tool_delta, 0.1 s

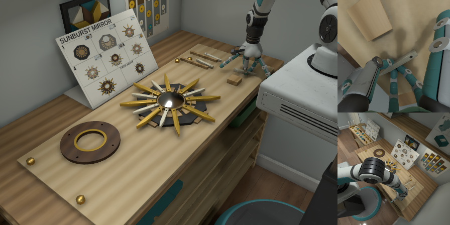R 370 714 1222, 0 100 0, 46 0 89, 15, tips 0 -13 147, 113 -37 129, 9 13 147, -10 13 147, -113 -37 129. Base. Camera 743, 0 62 78, 100 -1 0

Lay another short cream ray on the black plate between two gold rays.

R500500500500500500485t500503499i500500500m499498500r501498500l500500500 B500500500
